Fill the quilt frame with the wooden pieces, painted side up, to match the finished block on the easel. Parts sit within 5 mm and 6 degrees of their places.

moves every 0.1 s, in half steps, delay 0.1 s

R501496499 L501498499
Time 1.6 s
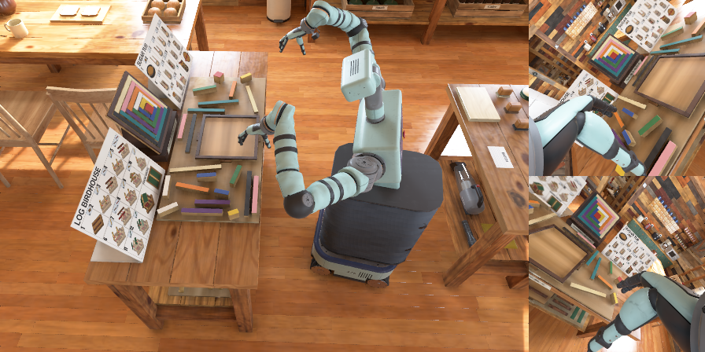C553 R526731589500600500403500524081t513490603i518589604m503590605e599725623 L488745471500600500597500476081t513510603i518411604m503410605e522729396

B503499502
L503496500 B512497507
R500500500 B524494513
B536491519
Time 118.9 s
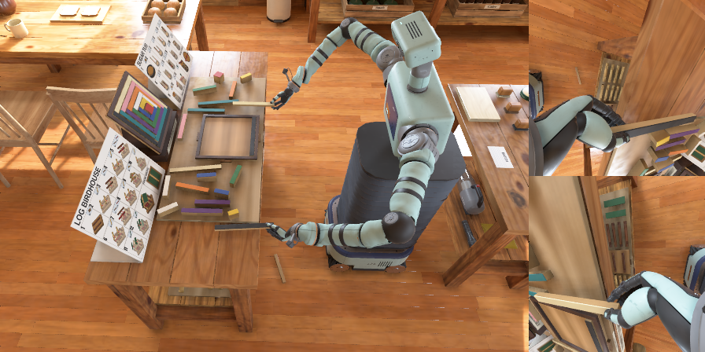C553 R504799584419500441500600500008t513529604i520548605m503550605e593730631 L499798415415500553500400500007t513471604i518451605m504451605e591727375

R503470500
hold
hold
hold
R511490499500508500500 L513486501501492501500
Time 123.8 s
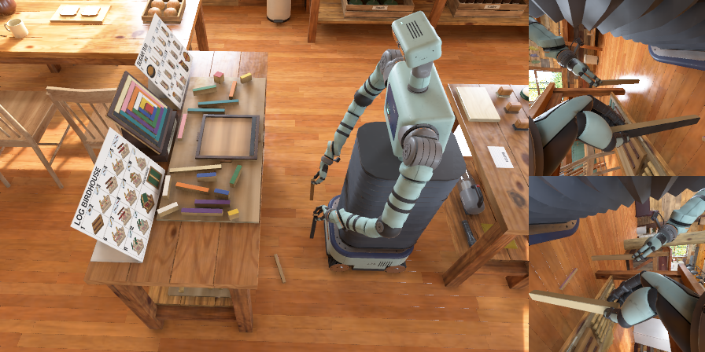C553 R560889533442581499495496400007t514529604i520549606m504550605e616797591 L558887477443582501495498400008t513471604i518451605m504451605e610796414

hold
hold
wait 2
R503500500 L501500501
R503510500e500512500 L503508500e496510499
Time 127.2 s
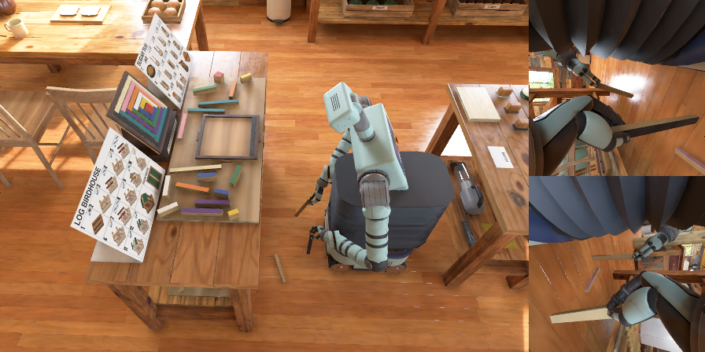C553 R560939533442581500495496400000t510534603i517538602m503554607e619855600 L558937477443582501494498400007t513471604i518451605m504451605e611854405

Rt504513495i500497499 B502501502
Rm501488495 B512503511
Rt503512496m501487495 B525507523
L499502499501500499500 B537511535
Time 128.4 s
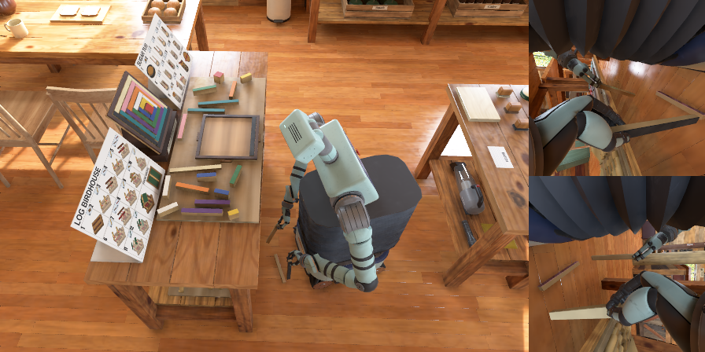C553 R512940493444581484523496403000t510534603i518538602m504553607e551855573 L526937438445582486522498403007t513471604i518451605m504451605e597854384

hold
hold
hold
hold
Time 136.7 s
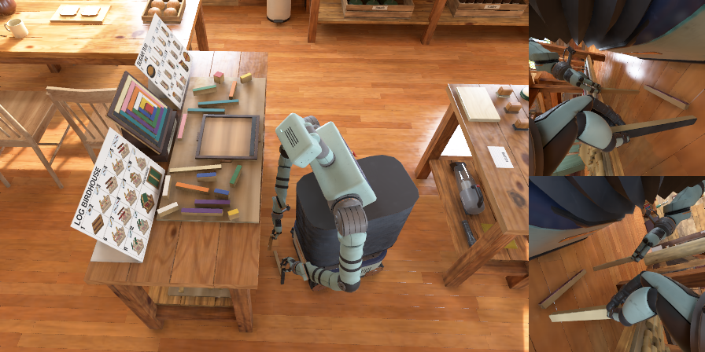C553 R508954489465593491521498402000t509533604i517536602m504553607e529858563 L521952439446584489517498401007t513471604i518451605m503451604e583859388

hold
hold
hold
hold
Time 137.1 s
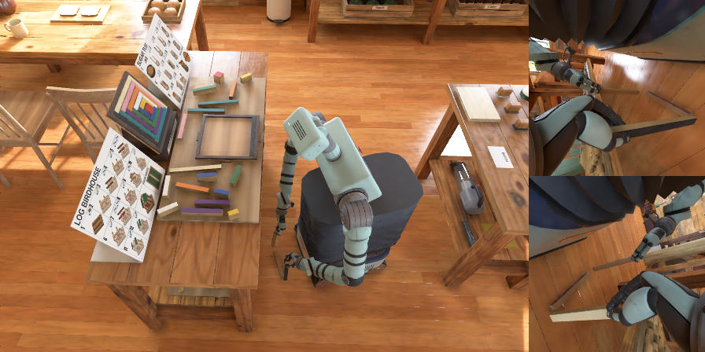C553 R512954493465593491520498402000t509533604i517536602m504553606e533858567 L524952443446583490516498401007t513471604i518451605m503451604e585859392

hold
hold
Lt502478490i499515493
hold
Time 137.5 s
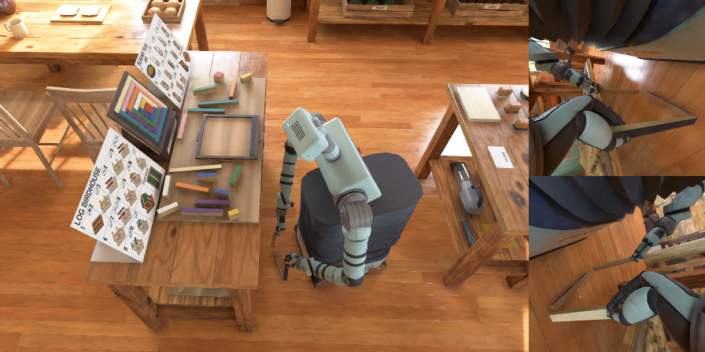C553 R512953493465593491520498402000t509533604i517536602m504553606e533858567 L524952443446583490516498401007t513471604i518451605m503451604e586859392

Rt507514494
hold
R503502497 L500504503497500500500
R505514494503498503500 L499518510493502499500
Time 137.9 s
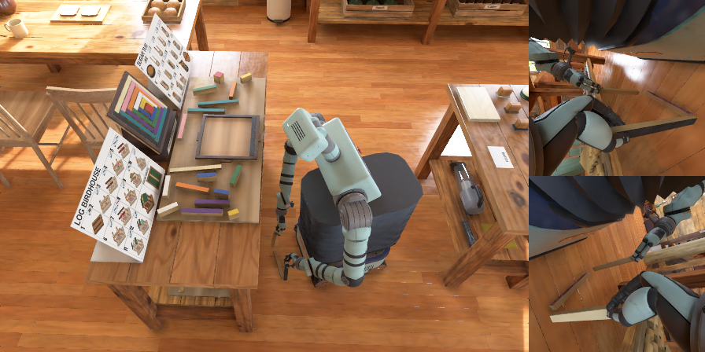C553 R512954493465593491520498402000t509533603i517536602m504553606e533858567 L524952443446583489516497401007t512471604i517451605m503451604e586859392

R507524493 L498528511491502498500
R504526493t507516494i500498499m500485493 L498530509
R504522493501500501500 L499522507499500499500
R504514493t507515495m500486493 L499514507
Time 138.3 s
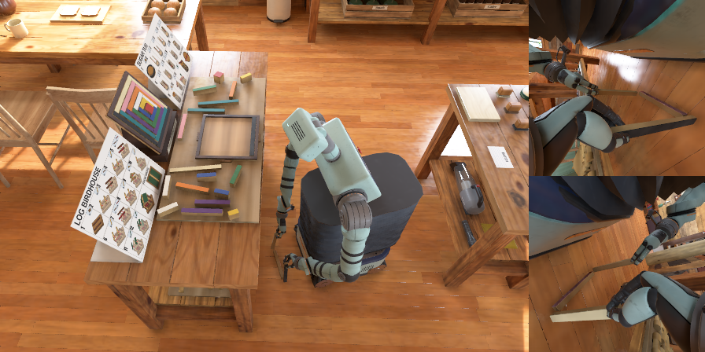C553 R513959491464593492521499402000t510533603i517536602m504552606e534860562 L524959445447583486515493401007t512471604i517451605m503451604e583862398

R504506493 L498506509
R502500491 L498500509
R501498496499500499500
R501496499496500499500 L500496503503502500500
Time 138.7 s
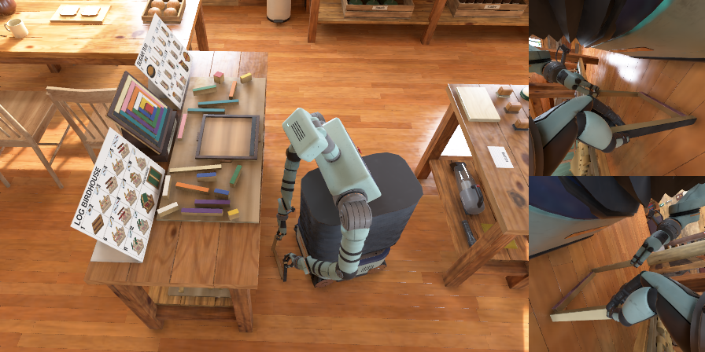C553 R513961490464593492521500402000t510533604i517536602m504552606e535862558 L523960447447584486515493401007t512471604i517451605m503451604e581863401

R500496500494500500500 L500496500507504501500t501478491m501507497
R500498500492498500500 L501498499507504501500
R501498501489498501500 L501498499509506502500
R500498503487500499500 L501498499510506501500
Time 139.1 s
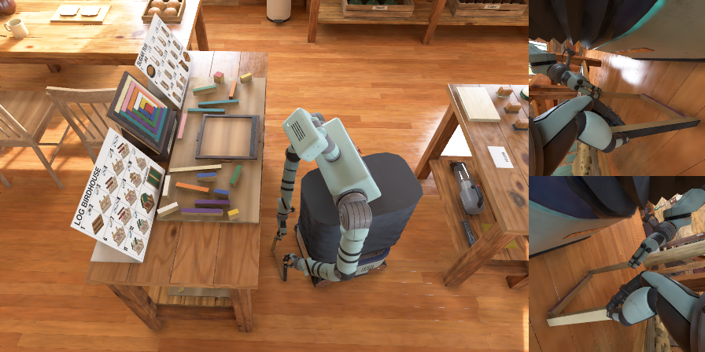C553 R513961489464592487522494403000t510533604i517536602m504552606e534861558 L523960447446584492512498401008t511471604i517452605m503451605e579862400

R501498501487500499500 L500496497510508501500
R501498501486498501500 L500496497511508502500
R500498503489498501500 L500498497510506501500
hold
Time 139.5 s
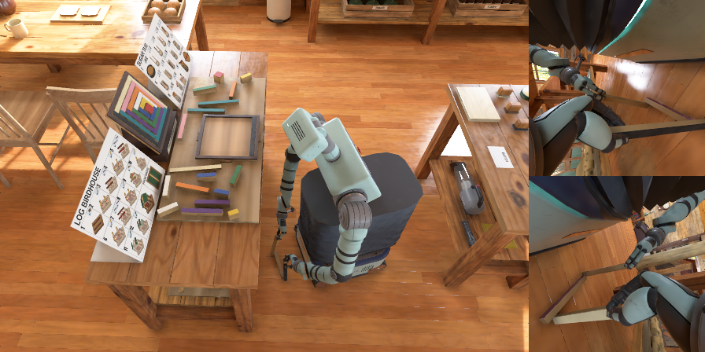C553 R514961490464590477523485404000t510533604i517536602m504552606e534862557 L523960447445583501507506400008t510471604i517452605m503450605e575862397

Lt505478491i500514494m501509496
L501496501
hold
R499494499 L500496500499498499500
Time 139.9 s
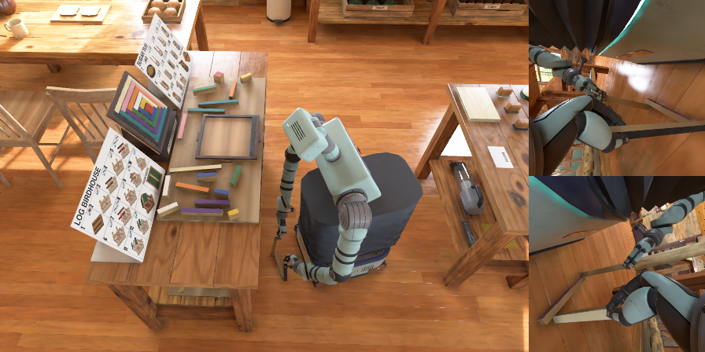C553 R513961490464590476523484404000t510533604i517536602m504552606e534862557 L523960447445584503506507400008t511471604i518452605m504450605e574861397

R494490497 L500496500496496499500
R493488499501496501500 L501496499492496500500
R495492506507486504500 L503496500492494500500
R498498509512478505500 L503498500492494500500
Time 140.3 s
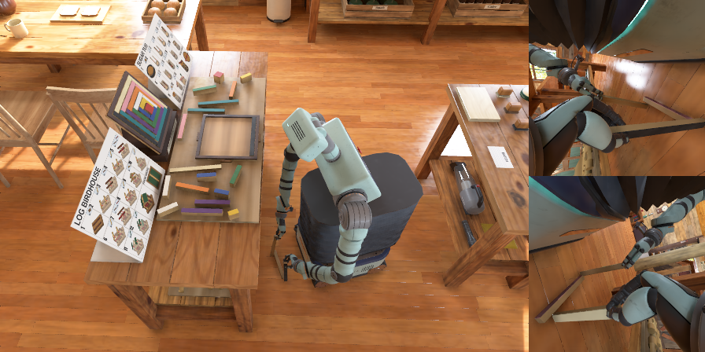C553 R512960490464590476525485404000t510533604i517536602m504552606e532861558 L523960447446584497509503400008t511471604i518452605m504450605e576862397

R499500510512476505500 L500498500490494499500
R498498511513476506500t508515494 L500496500490494499500
R496498510513476506500 L501496499490494499500
R496498510512476505500m500486493 L501496499493494499500
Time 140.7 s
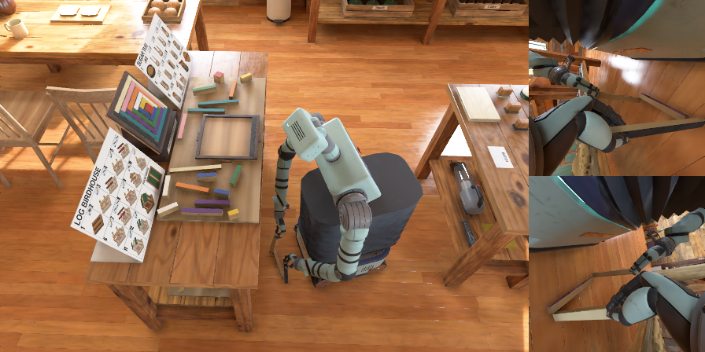C553 R512960492464591479543496410000t510533604i517536602m504552606e525859558 L523960446446584489513495401008t511471604i518452605m504450605e580862399

R499498510513476504500t505519492i500496498m500486494
R506500511510480504500t505521490i500494497m500485493 Lt505477491
R520502510506490503500 L501498501
R533502508t505518493i500496498
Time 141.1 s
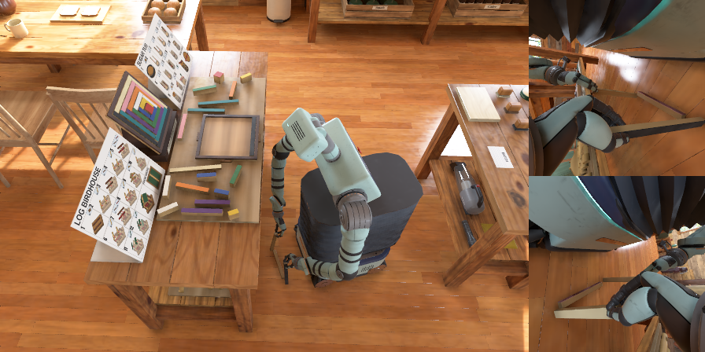C553 R513961494464591480556504418000t509533603i516536602m502552606e517856557 L523960446447584486515493401008t512471604i518452605m504450605e581862400

R537504504t507514495i501498499m502487494
R531502501
R516500501t504514495
Rt504515494
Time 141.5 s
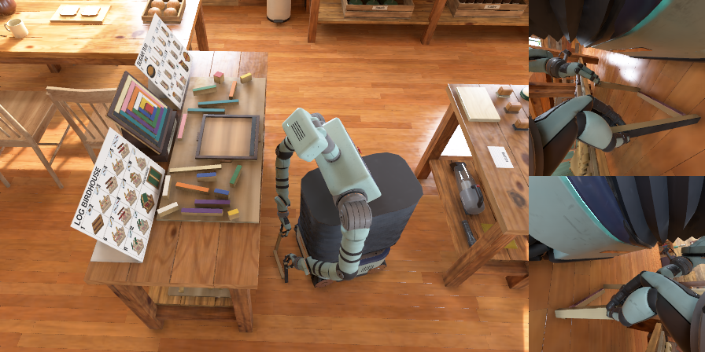C553 R519962495464591481557505418000t510533604i517536602m502552606e521857559 L524960446447584486515493401008t513471604i518452605m504451605e582863400

hold
hold
R501496499501498501500t505514495 L501496501500498503500
R503496497503496506500 L501496501502496504500
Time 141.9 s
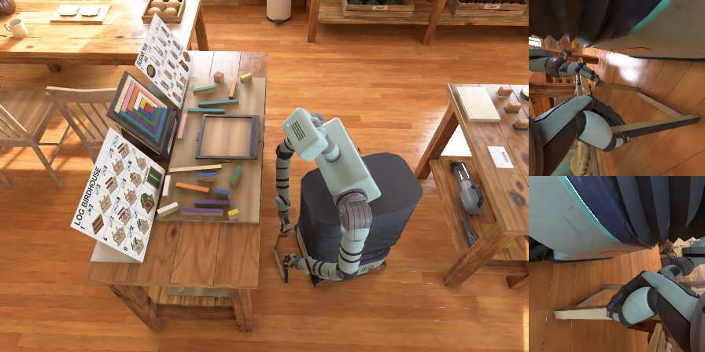C553 R519962495464591481557505418000t510533604i517536602m502552606e522858558 L523960446447584486515493401008t513471604i518452605m504451605e581863400

R503496497503494508500 L503496500502496504500
R501496496505494507500 L503496500502494504500
R501496496503494506500 L503498500502494504500
R501496496503494506500 L501498501500496506500
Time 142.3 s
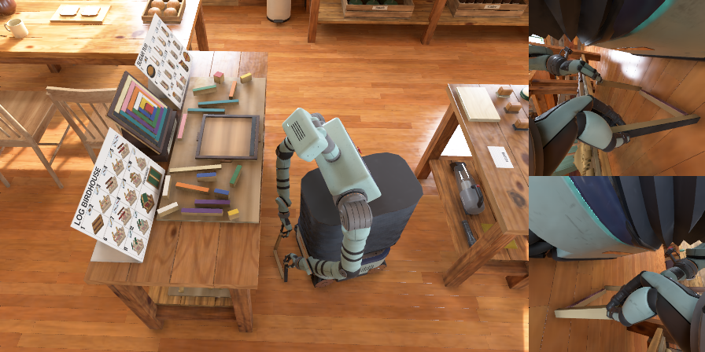C553 R520962494460590482560510421000t510533604i517536602m502552606e522858558 L524960446445582485520495402008t513471604i518452605m504451605e585863402

R503498494502496504500 L500496506
R503498494 L500496508
R501496496499500499500 L500496506504500501500
R500496497494500497500 L500496500506502503500
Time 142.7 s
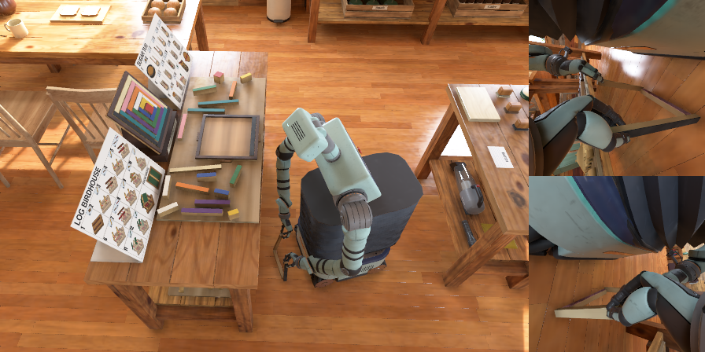C553 R520962493459589482562512422000t510533604i517536602m502552606e522858557 L524960448444581485521496402008t513471604i518452605m504451605e586864405

R500498500491498498500 L500498500506506503500
R501498501490498496500 L501498499507506501500
R500498503488498495500t504514495 L500496497510508501500
R500498503488498495500 L500496497511508502500
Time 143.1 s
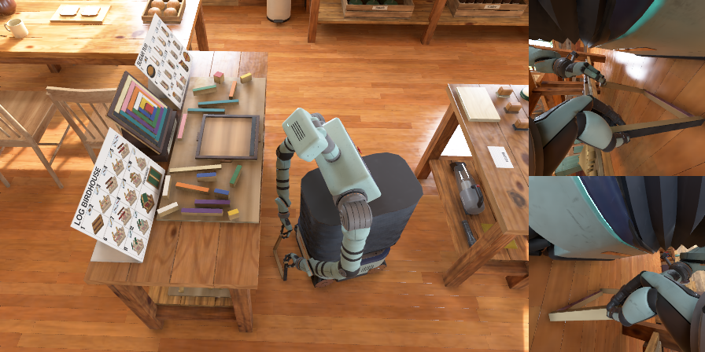C553 R520962493462589475563505422000t510533604i517536602m502552606e522858557 L524960447442581491517502401008t513471604i518452605m504451605e584863403

L501498499
L501498499503502500500
hold
hold
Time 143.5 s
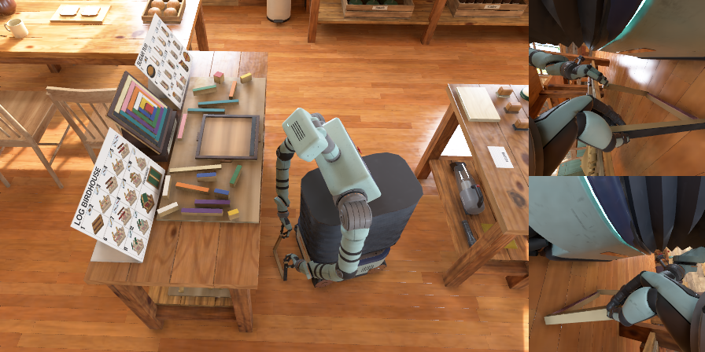C553 R520962493463589472563501423000t509533604i517536602m502552606e522858557 L524960447442581497514506401008t512471604i518452605m504450605e581863401

R500496500496498499500 L501496501504502501500
R500496500491498498500 L500496500507504501500
R500498500490498496500 L500498500509506502500
R500498503490498496500 L501498499510508504500
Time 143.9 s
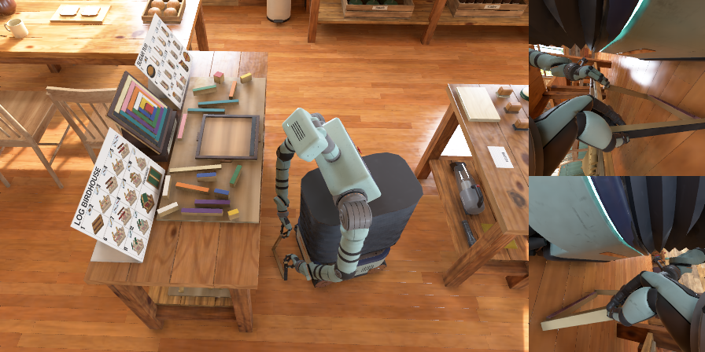C553 R520962493465588468564497423000t509533604i517536602m502552607e522858557 L524960447441581501512509401008t512471604i518452605m504450605e580863401

R500496503493498496500 L501496499510508501500
R500496500493498496500 L500494497507506501500t506477490m500510495
Rt504513495m502486493 L501494499504502501500
R501494499 L500492500
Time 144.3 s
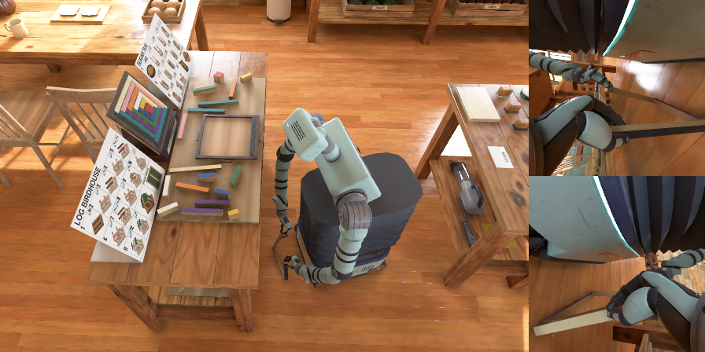C553 R520962493468587462565491424000t509533604i517536602m502553607e523859555 L524960447440580508507515401008t512471604i518452605m504450605e576862400

R501488499 L499490501
R500486500 L500488500
R500484500 L501484501
R501482501 L501482501
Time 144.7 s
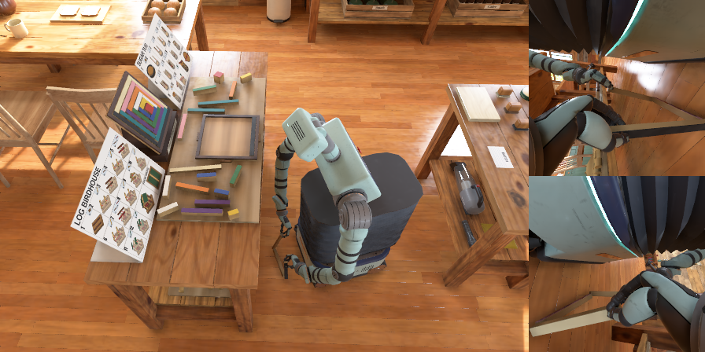C553 R520961493468587462565491424000t509533603i517536601m504553607e522858557 L524958447440580508507516401008t512471604i518452605m504450605e577862398

hold
R500494500 L501494499
hold
hold
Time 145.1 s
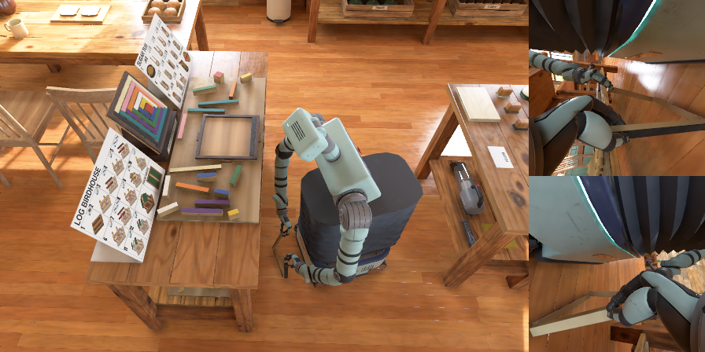C553 R520959493468587462565491424000t509533603i517536601m504553607e521857559 L524957447440580508507516401008t512471604i518452605m504450605e578861396

R500502500 L500502500
R500506500501500499500 L500506500t507478491m500511494
R500508500 L501508501
R501510499504500501500 L500508503497498500500
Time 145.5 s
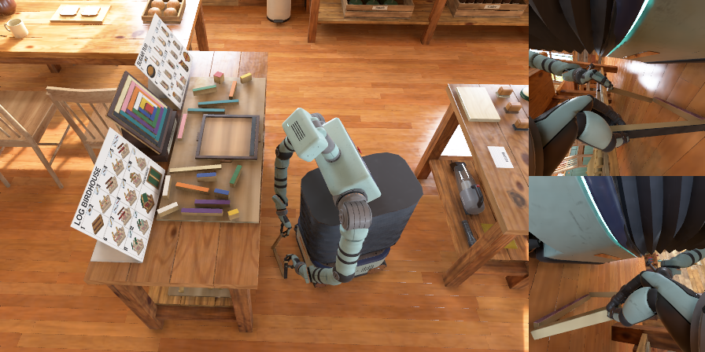C553 R520960493468587463565491424000t509533603i517536601m504553607e521858558 L524958447440580509507516402008t513471604i518452605m504450605e578862397

R503506500509502505500 L500506503491494498500
R503500500513502506500t506513495 L500502503489490498500
R501496499515502508500 L502498504486488498500
R501496499516504509500 L500498503483488498500
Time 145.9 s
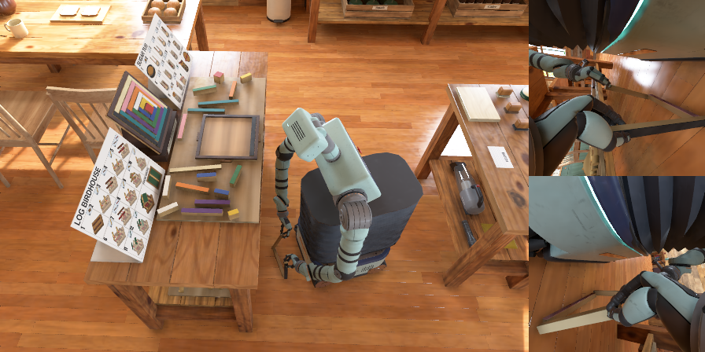C553 R520962493465589470564499423000t509533603i517536602m504553607e522858557 L524960447441581500512509401007t514471604i518451605m504451605e579863400

R500496503516504509500 L499496504483488498500t503477491m500509496
R498494509515504508500 L500496503486490498500
R496494516510502504500 L501496499491494498500
R497496519 L503496494
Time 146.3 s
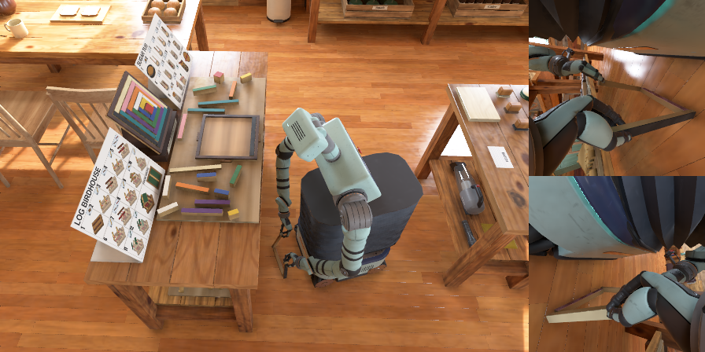C553 R519962495459589481562512422000t509533604i517536602m504552606e521857558 L524960447443581486520497402007t516471605i518451605m504452604e586863404

R498498511
Lt501477490m500506497
hold
hold
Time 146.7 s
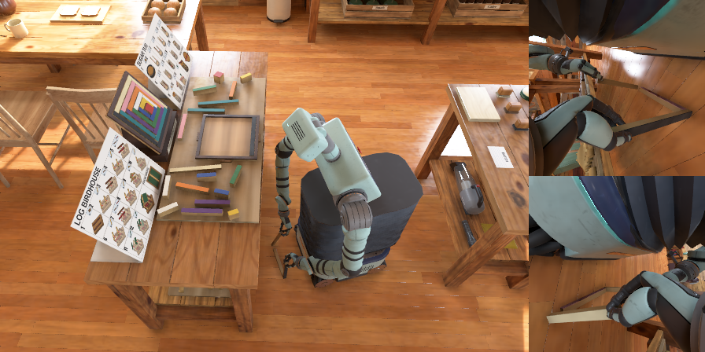C553 R519962497459589482562513422000t509532604i517536602m504552606e521857560 L524960447444581485521496402007t516471605i518451605m504452604e586863404

R496498507491504498500 L503496497
R492500517483506495500 L504496493
R494500522480508495500 L504498493500504500500
R491500522480508495500 L503498497500508500500
